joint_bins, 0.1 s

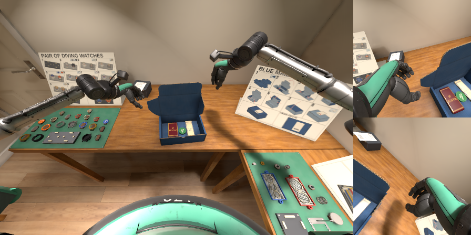R joints 73 50 -66 98 58 -71 37, 570 -186 1133, 1 1 -100, 99 16 2, 22, tips 15 28 125, 21 65 125, 4 66 126, -12 66 122, -27 68 109. L joints 48 63 -55 113 55 -49 64, 514 172 1076, 7 -46 -88, -100 -9 -4, 51, tips 15 -14 124, 21 -79 125, 4 -79 125, -12 -79 122, -28 -81 109. Torso joints 392. Base. Head 0 48. Camera 85 0 1448, 66 0 -75, 0 -100 0

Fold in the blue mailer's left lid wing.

128 128 128 128 128 128 128 59 128 128 128 128 128 128 128 128 128 128 128 128 128 128 128 119 134 127 123 147 151 117 135 128 128 128 128 128 128 128 128 128 128 128 128 128 128 128 128 128 128 128 128 128
